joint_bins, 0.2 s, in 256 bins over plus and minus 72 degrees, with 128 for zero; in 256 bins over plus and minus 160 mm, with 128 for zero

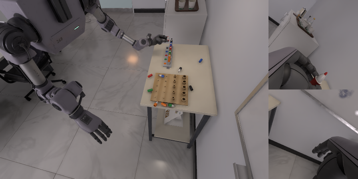R joints -11 4 136 2 -88 3, 379 -279 208, 0 0 -100, 100 0 0, 96, tips 15 -12 123, 26 105 124, 5 106 125, -16 106 122, -40 102 103. L joints -21 36 73 -72 -44 -144, 402 631 153, 95 25 -17, 26 -96 6, 15, tips 15 -32 124, 22 -62 125, 5 -62 125, -12 -43 56, -28 -40 51. Torso joints 519. Base. Camera 726 -431 849, -36 52 -77, 88 46 -10

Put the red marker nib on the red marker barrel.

128 127 128 128 128 128 255 128 128 128 128 128 128 128 128 128 128 128 128 128 128 128 130 127 123 122 129 130 2 128 128 128 128 128 128 128 128 128 128 128 128 128 128 128 128 128 128 128
